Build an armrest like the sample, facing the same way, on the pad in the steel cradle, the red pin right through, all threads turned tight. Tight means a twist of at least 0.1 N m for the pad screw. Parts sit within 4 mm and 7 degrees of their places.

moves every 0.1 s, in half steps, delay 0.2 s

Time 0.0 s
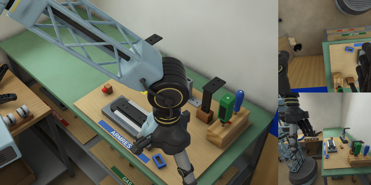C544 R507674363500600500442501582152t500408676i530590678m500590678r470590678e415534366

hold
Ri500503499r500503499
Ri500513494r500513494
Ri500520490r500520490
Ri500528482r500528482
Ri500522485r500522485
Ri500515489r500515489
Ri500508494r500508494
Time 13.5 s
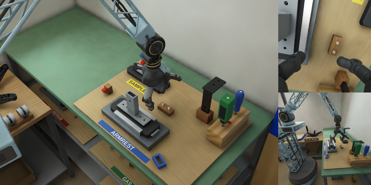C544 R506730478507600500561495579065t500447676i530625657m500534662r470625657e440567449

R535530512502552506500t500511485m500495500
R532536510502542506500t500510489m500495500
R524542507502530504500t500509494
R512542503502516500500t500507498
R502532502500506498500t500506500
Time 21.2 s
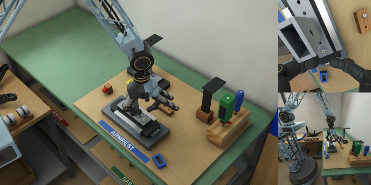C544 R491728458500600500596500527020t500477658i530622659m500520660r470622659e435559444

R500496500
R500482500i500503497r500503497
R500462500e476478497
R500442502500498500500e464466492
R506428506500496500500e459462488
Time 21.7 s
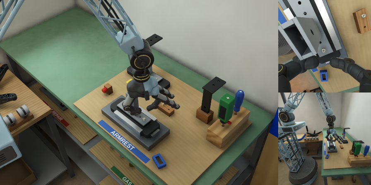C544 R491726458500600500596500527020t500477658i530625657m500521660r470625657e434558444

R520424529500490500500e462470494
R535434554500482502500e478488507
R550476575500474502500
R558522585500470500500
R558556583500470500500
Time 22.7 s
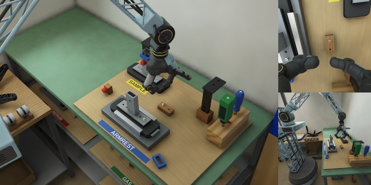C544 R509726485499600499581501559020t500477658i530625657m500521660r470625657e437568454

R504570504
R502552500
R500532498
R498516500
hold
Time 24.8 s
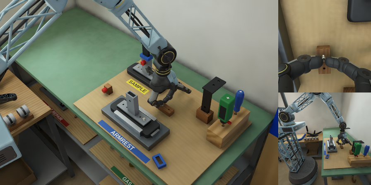C544 R511748489500600500579500561003t500484659i530623658m500510661r470623658e448587459

R498490500i500492506r500492506
Ri500492505m500494497r500492505
Ri500492505r500492505
Ri500492505r500492505
R500498498i500493504r500493504
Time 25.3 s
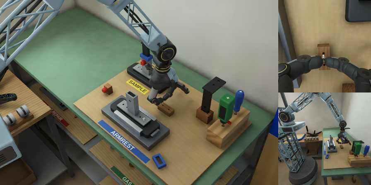C544 R511745489500600500579500561003t500484659i530611667m500510661r470611667e447584459

R500480500i500493504r500493504
R500460500
R494436500500498500500
R484420497
R462408492
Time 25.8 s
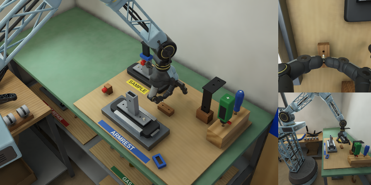C544 R511741489500600500579500561003t500484659i530601673m500510661r470601673e445581458

R441404487e435414480
R417414484500498502500e425414480
R401430481e423420476
R391448478498498502500
R387466478498498502500
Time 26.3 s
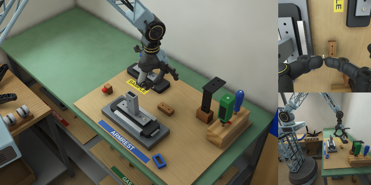C544 R498717486500600501578499562003t500484659i530600674m500510661r470600674e431561452

R397514480498498502500
R419560484500498502500
R452586489500498502500
R480588495
R494574498
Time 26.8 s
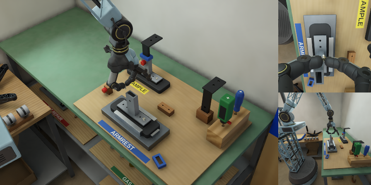C544 R471716481500600500577499564003t500484659i530600674m500510661r470600674e417549449

R498554500
R500530500
R500514500
hold
hold
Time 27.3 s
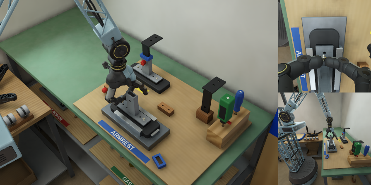C544 R468733480500600500577500564003t500484659i530600674m500510661r470600674e426559456

R500500500
hold
hold
R500502500
R500504502
R502508502
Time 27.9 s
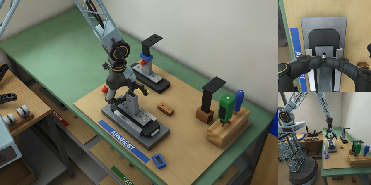C544 R468734481500600500577500564003t500484659i530600674m500510661r470600674e427560456

R502510500
R500510500
R498508500
R500506500
hold
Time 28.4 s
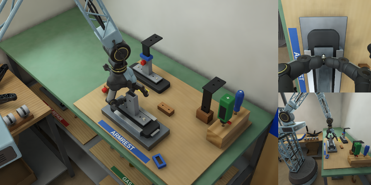C544 R469736481500600500577500564003t500484659i530600674m500510661r470600674e428562457

hold
hold
R498502500t500503498m500495497
Rt500501499m500498499
Rt500499500m500501500
R502496498
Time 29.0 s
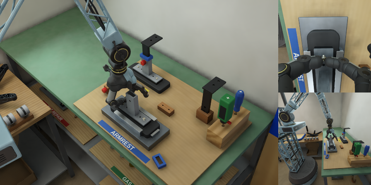C544 R469737481500600500577500564003t500484659i530600674m500510661r470600674e428562457

R502490498t500498500m500502500
R500482500t500497500i500509495m500505500r500509495
R498470500t500494500i500516490m500508500r500516490
R500462500t500493499i500518488m500508499r500518488
R500468500t500496499i500515489r500515489
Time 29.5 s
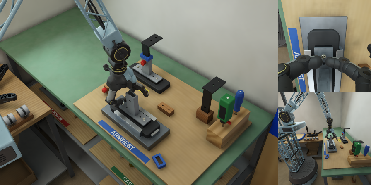C544 R469735481500600500577500564006t500483659i530601673m500512661r470601673e427561456

R500480500i500510492m500503500r500510492
R500490500i500507495r500507495
Ri500504497r500504497
R500500500
hold
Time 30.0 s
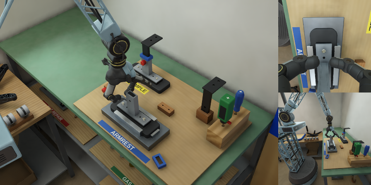C544 R469728481500600500577500564020t500477657i530622659m500520660r470622659e423556454

Rt500500501m500501500
Rt500492508m500508507
Rt500473519m500530518
Rt500447520m500548519
Rt500444513m500555511
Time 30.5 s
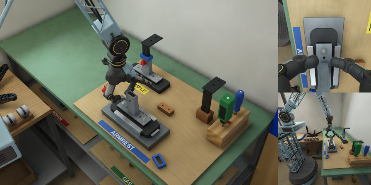C544 R469728481500600500577500564027t500474662i530624657m500524664r470624657e423556454

Rt500453501
Rm500525497
Rt500487496
hold
R500496500t500500499m500499499
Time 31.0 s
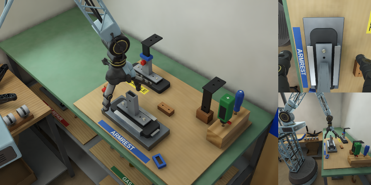C544 R469728481500600500577500564152t500411677i530624657m500586679r470624657e423556454

R500480500t500504500m500494500
R502462500t500507500m500491500
R508440496500496500500t500509500m500490500
R521426491500490500500t500511500m500490500
R549424483500476500500t500509500m500490500
